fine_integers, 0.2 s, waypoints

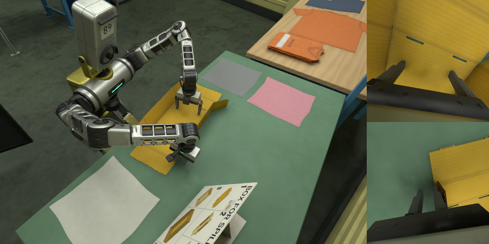R 530 -143 847, -15 1 -99, -99 6 15, 24. L 420 148 835, 0 0 -100, 99 10 0, 109. Base. Camera 729 -552 1622, -28 59 -76, 89 45 2
52998,-14256,84680,20857,-22097,-1642,2395,42017,14847,83480,21053,23299,-16,10945,0,0,0

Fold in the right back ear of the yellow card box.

51630,-14496,84584,20993,-22237,-1398,3415,42156,14855,82190,20902,23414,-35,11000,-3,-1,0
